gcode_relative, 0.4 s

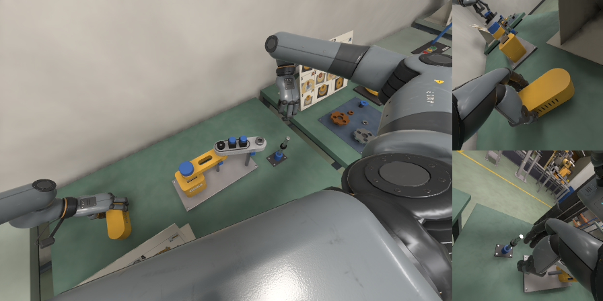R 478 -403 244, -1 0 -100, -98 20 0, 40, tips 17 18 123, 26 75 124, 6 75 124, -13 40 66. L 380 337 56, 1 0 -100, -13 99 0, 49, tips 16 -15 123, 27 -80 125, 6 -81 124, -13 -40 62. Base. Camera 115 -23 711, 49 -18 -85, -34 -94 0

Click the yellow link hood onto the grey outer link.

T1 G91 G1 X0.0 Y0.0 Z0.0 A0.0 B0.0 C0.0 S40.4
T2 G91 G1 X0.4 Y0.7 Z84.4 A0.0 B0.0 C0.0 S34.8
T2 M100 (thumb) 1.0 -0.7 -0.7
T2 M100 (ring) -0.1 0.0 -3.0
